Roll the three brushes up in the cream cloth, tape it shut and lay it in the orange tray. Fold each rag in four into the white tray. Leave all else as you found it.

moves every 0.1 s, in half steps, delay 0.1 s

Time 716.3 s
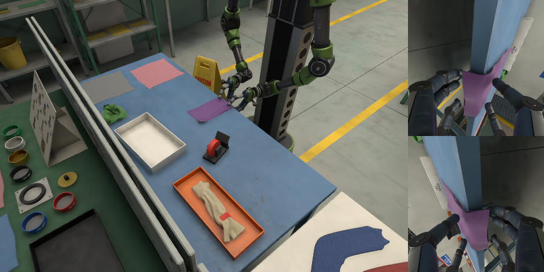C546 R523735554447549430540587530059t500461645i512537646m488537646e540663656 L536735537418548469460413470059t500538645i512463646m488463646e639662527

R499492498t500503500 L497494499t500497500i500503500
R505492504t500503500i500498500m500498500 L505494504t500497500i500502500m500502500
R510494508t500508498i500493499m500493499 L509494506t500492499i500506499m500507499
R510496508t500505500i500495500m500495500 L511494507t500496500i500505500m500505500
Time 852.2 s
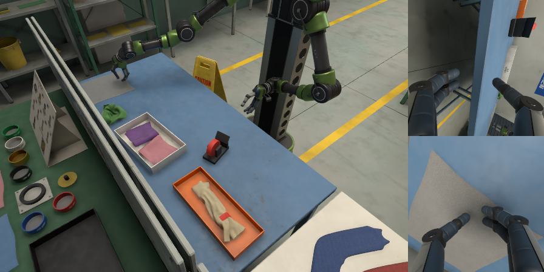C546 R361724604480598506595520474020t500481646i512518646m488518646e472655615 L554731530431550448460413470059t500539645i512462647m488463647e642681499

R500510500
hold
hold
R504498500
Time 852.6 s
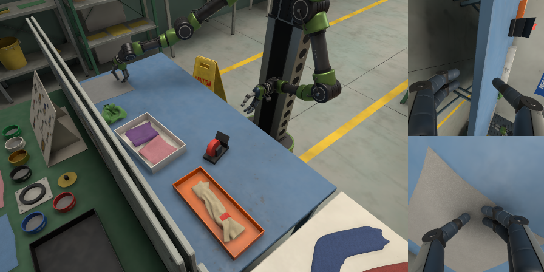C546 R361727604481598506595520474020t500481646i512518646m488518646e470651614 L554731530431550448460413470059t500539645i512462647m488463647e642681499

hold
hold
hold
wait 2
R506496501
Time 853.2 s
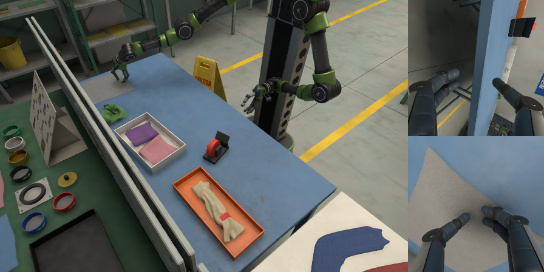C546 R361727604480598506595520474020t500481646i512518646m488518646e470652614 L554731530431550448460413470059t500539645i512462647m488463647e642681499

hold
hold
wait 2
R503498501
R503502501
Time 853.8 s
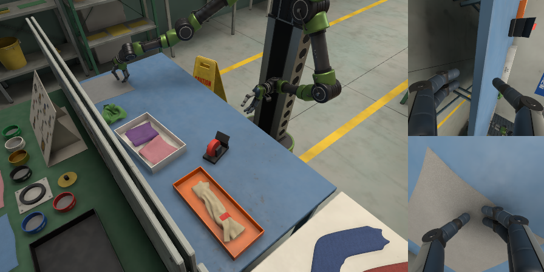C546 R361727604480598506595520474020t500481646i512518646m488518646e471653614 L554731530431550448460413470059t500539645i512462647m488463647e642681499

R501504502
R501506502
R501506502
R503506501
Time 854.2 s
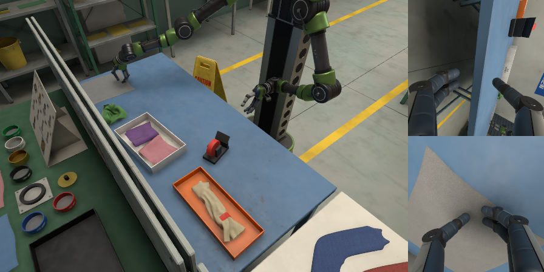C546 R361727604480598506594520474020t500481646i512517646m488518646e470651614 L554731530431550448460413470059t500539645i512462647m488463647e642681499

Ri500501501m500500501
R504504500
R506502501
R509504504i500503502m500502502
